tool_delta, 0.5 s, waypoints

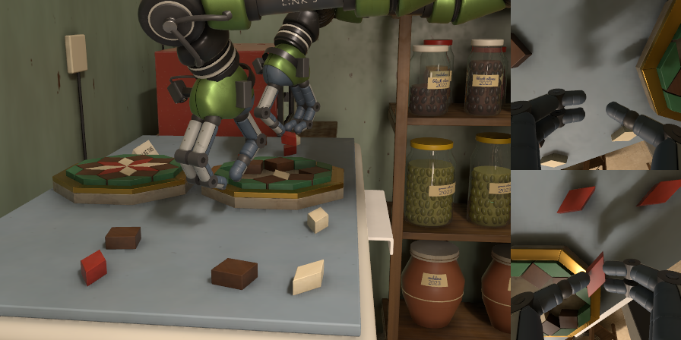R 51 199 1065, 0 100 1, 74 0 68, 15, tips 0 -15 129, 12 16 130, -12 16 130. L -41 206 767, 0 100 1, 66 -1 76, 23, tips 0 20 129, 12 -19 131, -12 -19 131. Base. Camera 273, 0 24 97, 100 2 0

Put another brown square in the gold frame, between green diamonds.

R433437499501499453485t500505497i500497498m500496498 L418419500500499483499t500500500i500500500m500500500 B500500500
